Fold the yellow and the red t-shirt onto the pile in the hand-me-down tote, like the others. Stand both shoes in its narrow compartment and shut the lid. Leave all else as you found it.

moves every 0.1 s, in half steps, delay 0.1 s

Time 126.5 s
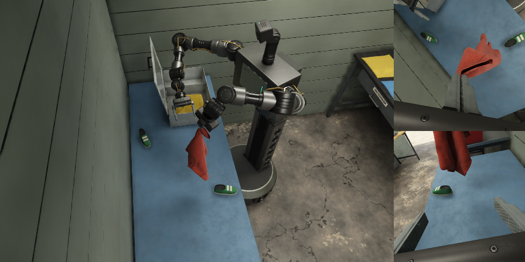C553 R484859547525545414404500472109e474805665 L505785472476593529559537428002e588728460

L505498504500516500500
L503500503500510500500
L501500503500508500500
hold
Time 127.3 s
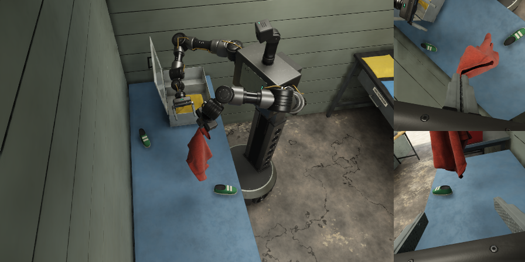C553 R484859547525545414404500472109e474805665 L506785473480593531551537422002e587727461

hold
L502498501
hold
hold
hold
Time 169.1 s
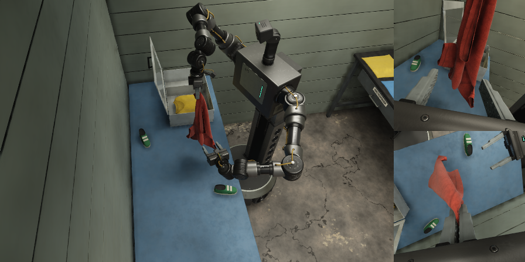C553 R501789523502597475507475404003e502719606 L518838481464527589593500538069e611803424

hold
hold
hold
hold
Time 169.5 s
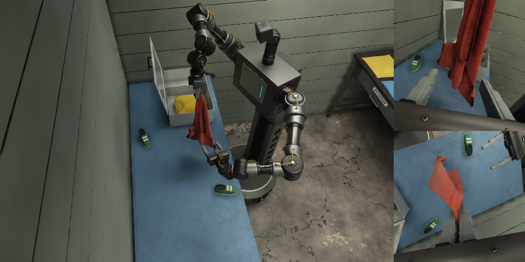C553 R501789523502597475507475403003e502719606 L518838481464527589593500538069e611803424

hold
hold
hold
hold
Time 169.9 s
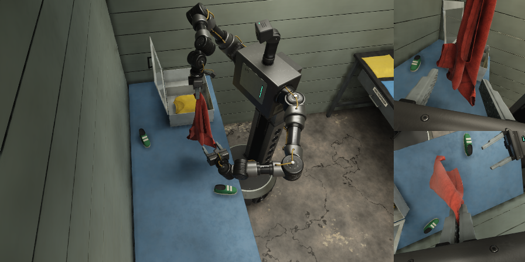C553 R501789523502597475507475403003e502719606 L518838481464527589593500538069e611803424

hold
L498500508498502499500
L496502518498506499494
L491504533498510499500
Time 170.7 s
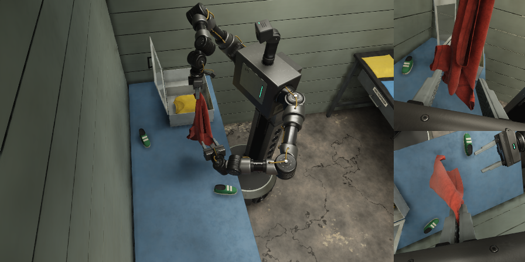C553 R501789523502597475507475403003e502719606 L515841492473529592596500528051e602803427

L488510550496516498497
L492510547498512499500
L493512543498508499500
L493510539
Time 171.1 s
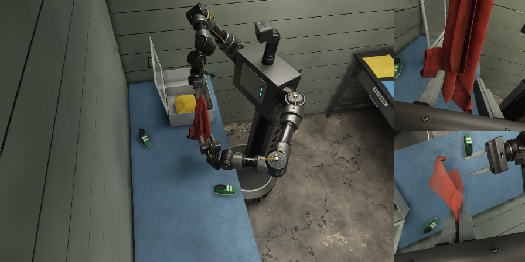C553 R501789523502597475507475403003e502719606 L513843501481531593598500520048e593804430

L494510537e479502508
L493510534e481504507
L494510532
L496510529500500500500
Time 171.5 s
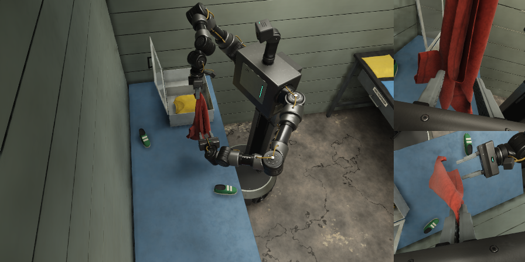C553 R501789523502597475507475403003e502719606 L512845508482531593598500519048e590805432

L496508522
L498506514
L498504510
hold
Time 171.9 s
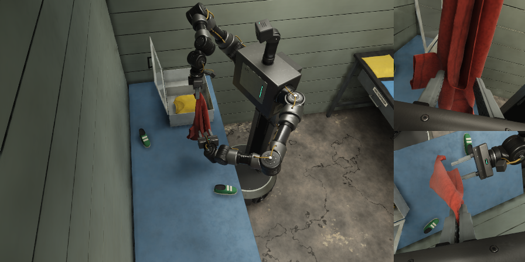C553 R501789523502597475507475403003e502719606 L511846512482531593598500519048e588806433

hold
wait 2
L502500501500500500476
hold
hold
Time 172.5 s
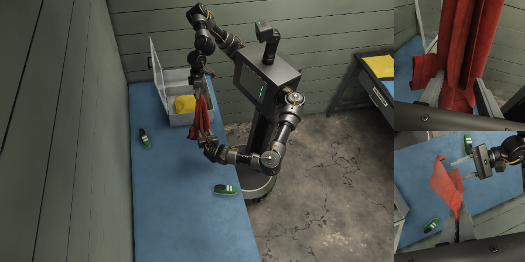C553 R501789523502597475507475404003e502719606 L511846512482531593598500519036e588806433

hold
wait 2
L500500500500500500490
L500500500500500500490
L500500500500500500490
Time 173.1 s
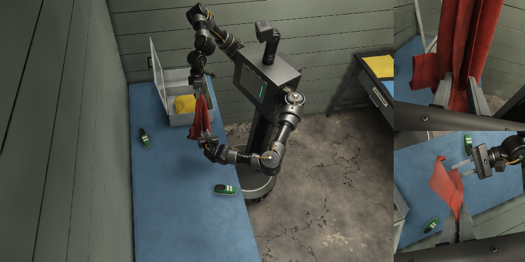C553 R501789523502597475507475404003e502719606 L511846512482531593598500519024e588806433

L500500500500500500490
L500500500500500500493
L500498500500500500493
hold
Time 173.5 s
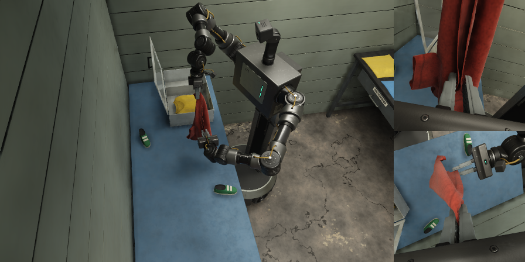C553 R501789523502597475507475403003e502719606 L511846512482531593598500519004e588806433

L502498501500500500495
L502500501
hold
hold
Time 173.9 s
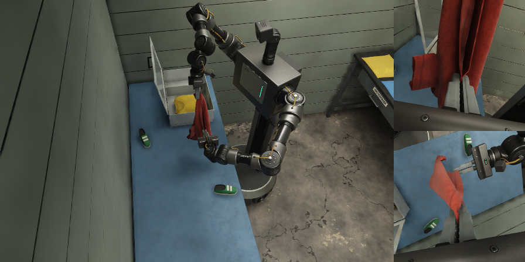C553 R501789523502597475507475404003e502719606 L511846512482531593598500519002e588806433

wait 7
R499500502 L500498500497500501500
R500502504500504500500 L501498498496502500500
R499502506501510498500 L501494494494502499500
R501504507503514497500 L502492490490502498500
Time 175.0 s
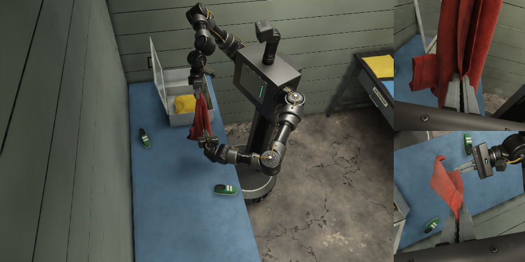C553 R501789523501597475504475403003e502719607 L511846512483533593598500518002e588805433

R500506509503518497500 L502490486486500498500
R501510512503522497500e502498501 L502488486483502499500
R502510514504524495500 L503486484481502498500
R502510514505526494500 L505484485481502498500
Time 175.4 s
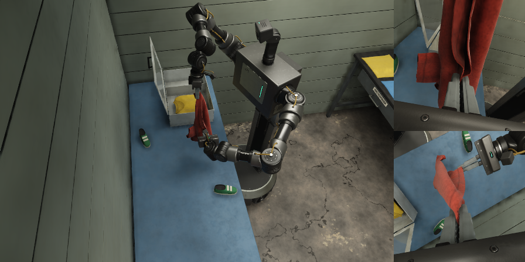C553 R501791525500597477489477403003e502719607 L512844508484543589598501517002e587798432

R502512514505528494500 L505486485479502497500
R502512514504528495500 L503486484479504497500
R504512515504526495500 L501484483479504497500
R504512515504526495500 L502484481479502497500
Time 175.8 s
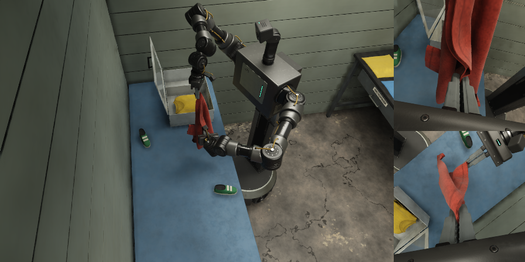C553 R502793528500598480471481406003e500720607 L512841505486555582599502515002e586789432

R505514513504528495500 L504484482479502497500
R505514513504528495500 L505484485479502497500
R505514513505528494500 L503484484479502497500
R505514513505526494500 L503484484479502497500
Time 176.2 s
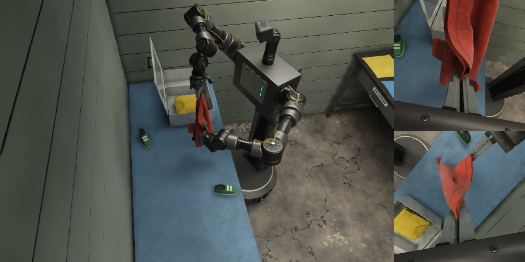C553 R503796531500599483453485413003e499721607 L513838502488567574599502514002e585780434

R505516513505528494500 L503484484479504497500
R507516514504528495500e497504501 L503484484479504497500
R507516514504528495500 L502484486479504497500
R507514514504526495500 L503484484479502497500
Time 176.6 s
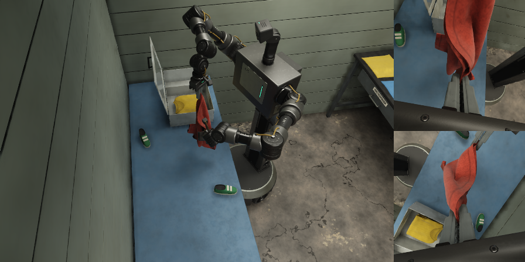C553 R504799533501599486436490423003e498723607 L513835498491576564599502512002e583771437

R507514514504526495500 L504482486479502497500
R508516512504528495500 L502484486479504497500
R508518512503528497500 L500484485478504499500
R507518514505528498500 L501484483478504499500
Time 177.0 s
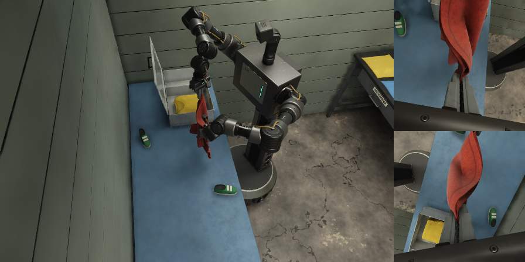C553 R505802536501599489423494437003e496724607 L514831495493585553600502510002e581763441

R507518514505528498500 L502482486478506499500
R509518513505528498500 L500482485478506499500e486450531
R510518511504528500500 L499482484477506498500
R509518513504528500500 L499482484477504498500
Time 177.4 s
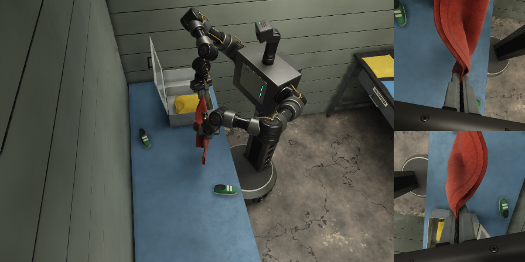C553 R507806538500600492412496453003e494726606 L514828492495592540600503506002e578754446

R511520514504528500500 L498484486477504498500
R511520514503528497500 L498482486478506499500
R512522512503528497500e498506495 L496482485479506497500
R512522512504528500500 L496482485479506497500
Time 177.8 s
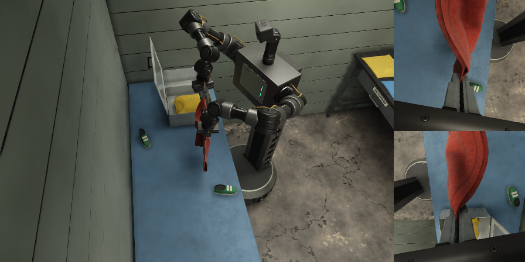C553 R509810541500600495404498470003e493728605 L513825489497597526600502502002e576746453

R514522513504526500500 L495482487477504498500
R514520513504526500500 L496480485477504498500
R514520513503526497500 L497482488478504499500
R513520510503526497500 L496484489481506498500
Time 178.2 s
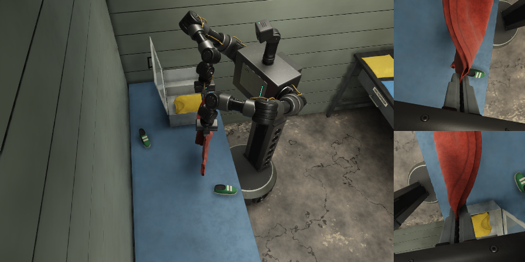C553 R512815543499600498401499489003e492729603 L512821486499599511600501499002e573740460

R511518510503522499500 L496488489483504499500
R510514507503516499500 L495488491487504499500
R509510504503512499500 L499490493491502500500
R505506503 L500494496494502499500
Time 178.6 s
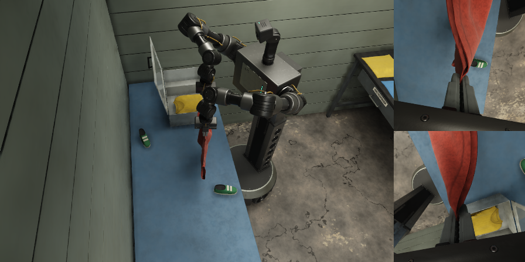C553 R513818545500600500400500501003e491731602 L511819484500600502600500496002e571737465

R504504502500504500500
hold
L500498500
hold
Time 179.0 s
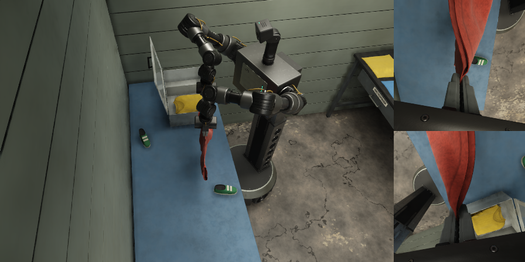C553 R514818545500600500400500503003e491731601 L511818484500600500600500496002e571736466

hold
R500498500
hold
hold
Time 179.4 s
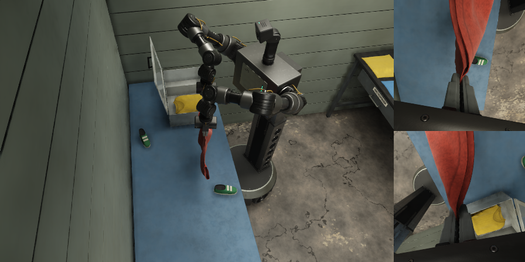C553 R514818545500600500400500503003e491731602 L512818484500600500600500496002e571736466

hold
hold
hold
hold
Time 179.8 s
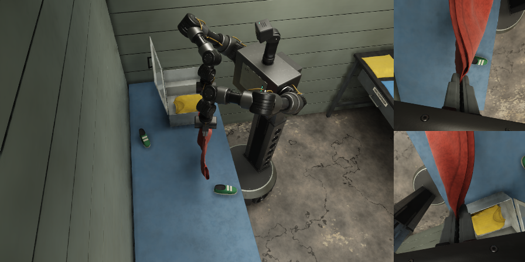C553 R514818545500600500400500503003e491731602 L512818484500600500600500496002e571736466

hold
hold
hold
hold
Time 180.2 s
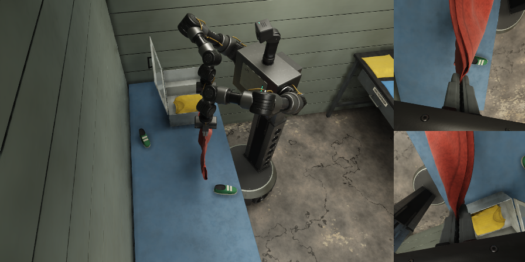C553 R514818545500600500400500503003e491731602 L512818484500600500600500496002e571736466

hold
hold
hold
hold
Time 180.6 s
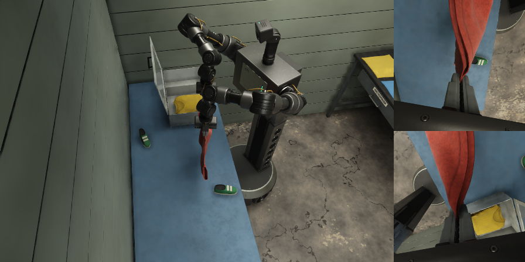C553 R514818545500600500400500503003e491731602 L512818484500600500600500496002e571736466

hold
hold
hold
hold
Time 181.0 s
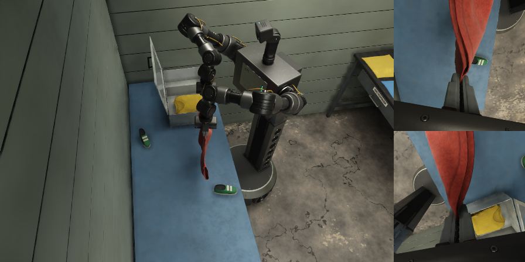C553 R514818545500600500400500503003e491731602 L512818484500600500600500496002e571736466

hold
hold
hold
hold
hold
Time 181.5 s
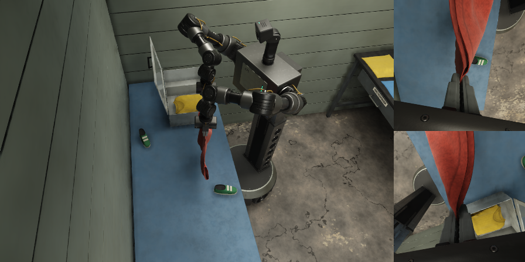C553 R514818545500600500400500503003e491731602 L512818484500600500600500496002e571736466

hold
hold
hold
hold
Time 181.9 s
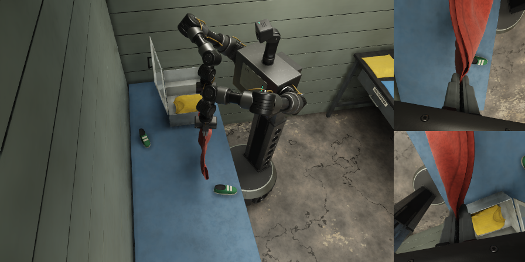C553 R514818545500600500400500503003e491731602 L512818484500600500600500496002e571736466

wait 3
R501500503 L501500498
R500500504 L500500496
R501500507 L499500493
R500500509 L499500493
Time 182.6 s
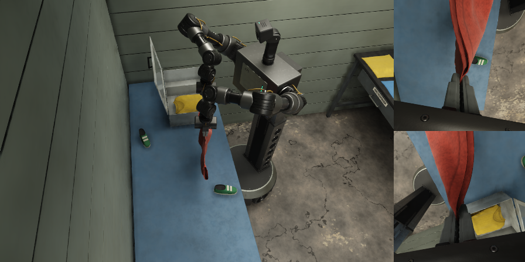C553 R514818546500600500400500503003e490731602 L511818483500600500600500496002e571736466

R500500509 L501500494
R500498509 L501500494
R501498507 L502500492
R501500507 L502498492
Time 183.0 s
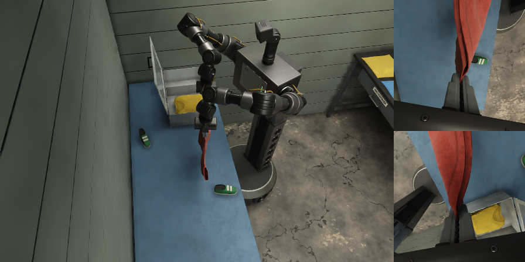C553 R514818547500600500400500503003e490731604 L511818482500600500600500496002e571737465

R501500507 L502498492
R500500509 L499500493
R500500509 L499500493
R500500509 L499500493
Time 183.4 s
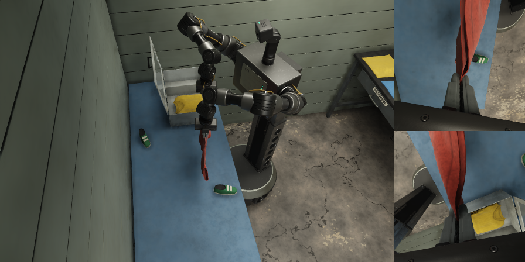C553 R514818549500600500400500503003e490731605 L511818480500600500600500496002e571737465

R501500507 L502498492
R501498507 L502500492
R501500507 L502500492
R501500507 L499500493
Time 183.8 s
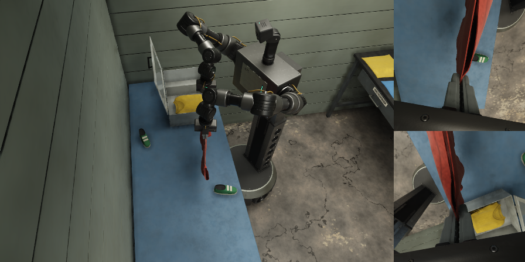C553 R514818550500600500400500503003e489731606 L511818479500600500600500496002e572737465

R499500506
hold
hold
hold
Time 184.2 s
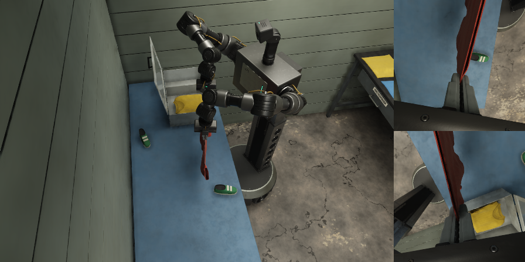C553 R514818551500600500400500503003e489731607 L511818478500600500600500496002e572737465

hold
hold
hold
hold
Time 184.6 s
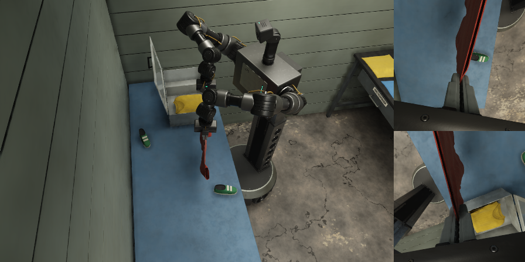C553 R514818551500600500400500503003e489731607 L511818478500600500600500496002e572737465

hold
hold
hold
hold
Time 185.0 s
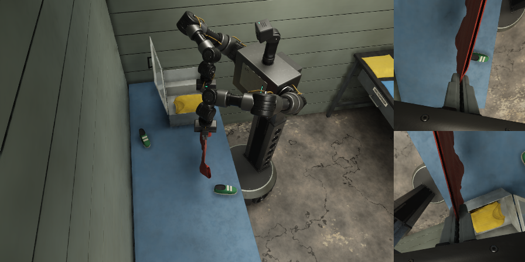C553 R514818551500600500400500503003e489731607 L511818478500600500600500496002e572737465

hold
hold
hold
hold
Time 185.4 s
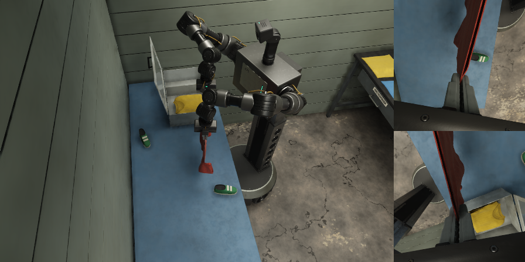C553 R514818551500600500400500503003e489731607 L511818478500600500600500496002e572737465

hold
hold
hold
hold
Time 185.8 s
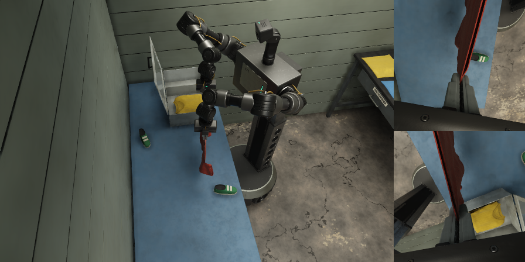C553 R514818551500600500400500503003e489731607 L511818478500600500600500496002e572737465

hold
hold
hold
hold
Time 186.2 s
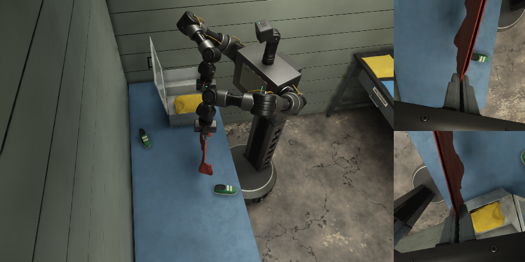C553 R514818551500600500400500503003e489731607 L511818478500600500600500496002e572737465

hold
hold
hold
hold
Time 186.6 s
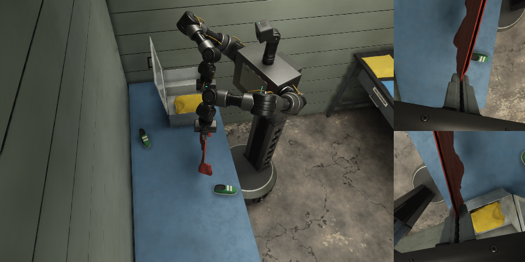C553 R514818551500600500400500503003e489731607 L511818478500600500600500496002e572737465

hold
hold
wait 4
L503500499
R502500496 L503500497 B500500499
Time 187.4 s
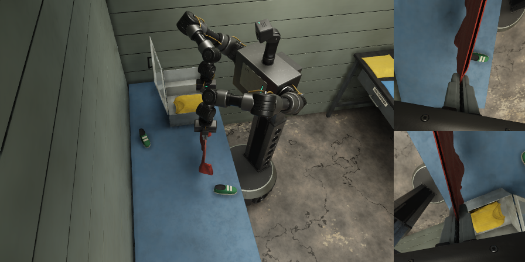C553 R514818551500600500400500503003e489731607 L511818478500600500600500496002e572737464

L504498495 B500500497
R503500495502498501500 L504498495500498500500 B500500494
R503498495 L507500494 B500500490
R503498495500498500500 L510500493 B500500487
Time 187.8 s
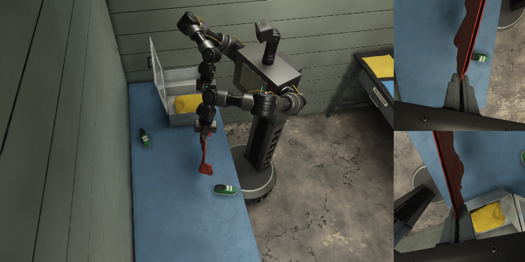C553 R514818551500600501400500503003e490731607 L511818478500600501600500496002e571737464

R503500493498498499500 L511500490498498499500 B500500485
R506500487500496500500 L515498487498496499500 B500500484
R507500481500494500500 L520500481500494500500 B500500482
R508498477500492500500 L526500477500494500500 B500500480
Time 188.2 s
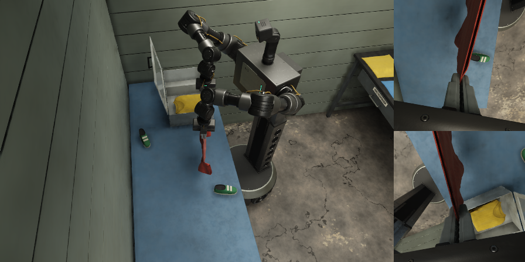C553 R513818553500600501400500505003e492731610 L509818480501600500600499494002e568737463

R509500476500492500500 L528500473500492500500e528494478 B500500478
R510500474499492502500 L530498474500492500500 B500500477
R508500473499492502500e514494474 L530498472500492500500 B500500476
R509498471500492500500e515494472 L531500470500492500500 B500500475
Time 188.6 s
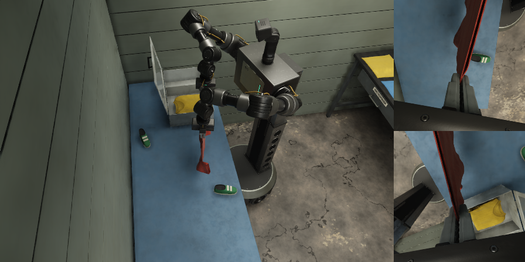C553 R513818554500600500400500506003e496731612 L508818481500600500600500493002e566736461

R510498469500492500500 L535500468500490500500 B500500475
R511500467498490499500 L536500466500490500500 B500500475
R511500466498490499500 L536500464500490500500 B500500476
R511500466500490500500 L536500464500490500500 B500500476
